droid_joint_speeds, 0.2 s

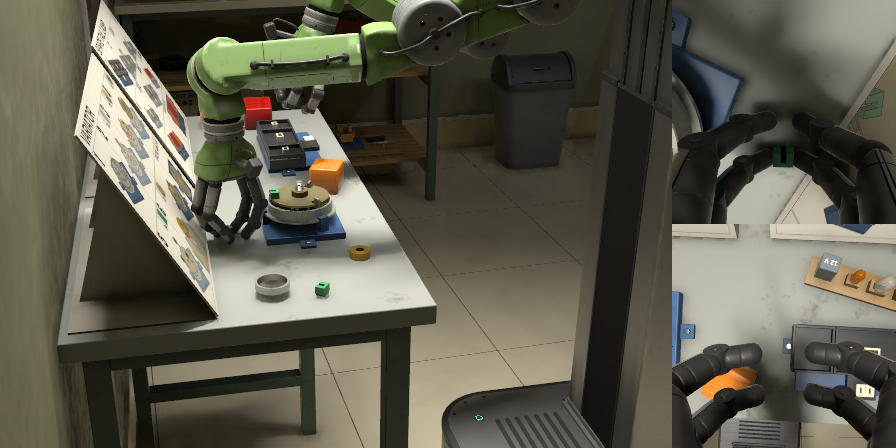R joints -11 -18 63 76 133 127 -129, 534 -117 126, 34 3 -94, 8 -100 0, 30, tips 18 -23 131, 18 23 131, -18 23 131, -18 -23 131. L joints -6 48 11 28 145 106 -3, 669 145 18, -1 3 -100, 91 42 0, 11, tips 18 14 145, 18 -14 145, -18 -15 146, -18 15 146. Torso joints 754. Base. Camera 748 1464 605, -17 -90 -40, -98 19 -1

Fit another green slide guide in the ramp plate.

[0.00, 0.00, 0.00, 0.00, 0.00, 0.00, 0.00, 0.77, 0.000, 0.000, 0.000, 0.000, 0.000, 0.000, 0.000, 0.000, 0.000, 0.000, 0.000, 0.000, 0.00, 0.00, 0.00, 0.00, 0.00, 0.00, 0.00, 1.00, 0.000, -0.028, -0.012, 0.000, 0.042, -0.017, 0.000, 0.041, -0.022, 0.000, -0.043, -0.020, 0.000, 0.000, 0.000, 0.00]
